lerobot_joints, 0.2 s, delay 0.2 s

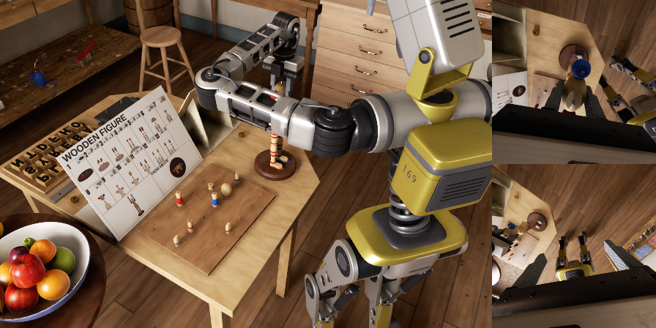R joints 151 18 -121 79 -34 98 -131, 392 -94 546, 0 0 -100, 0 -100 0, 110. L joints 91 47 -78 107 -86 102 12, 425 192 308, 0 0 -100, -74 -67 0, 37. Torso joints 455. Base. Camera -551 577 983, 70 -20 -68, -27 -96 0
{"right_j1.pos": 151.4, "right_j2.pos": 18.2, "right_j3.pos": -121.0, "right_j4.pos": 79.3, "right_j5.pos": -33.9, "right_j6.pos": 98.2, "right_j7.pos": -131.3, "right_grip.pos": 100, "left_j1.pos": 91.2, "left_j2.pos": 47.0, "left_j3.pos": -78.4, "left_j4.pos": 106.6, "left_j5.pos": -85.6, "left_j6.pos": 101.6, "left_j7.pos": 12.3, "left_grip.pos": 33, "t1.pos": 455.2, "forward.pos": 0.0, "left.pos": 0.0, "turn_left.pos": 0.0}

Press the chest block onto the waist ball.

{"right_j1.pos": 151.4, "right_j2.pos": 18.2, "right_j3.pos": -121.0, "right_j4.pos": 79.3, "right_j5.pos": -33.9, "right_j6.pos": 98.2, "right_j7.pos": -131.3, "right_grip.pos": 100, "left_j1.pos": 90.2, "left_j2.pos": 47.3, "left_j3.pos": -78.9, "left_j4.pos": 107.1, "left_j5.pos": -86.6, "left_j6.pos": 100.5, "left_j7.pos": 12.3, "left_grip.pos": 0, "t1.pos": 455.3, "forward.pos": -0.2, "left.pos": -0.1, "turn_left.pos": 0.0}
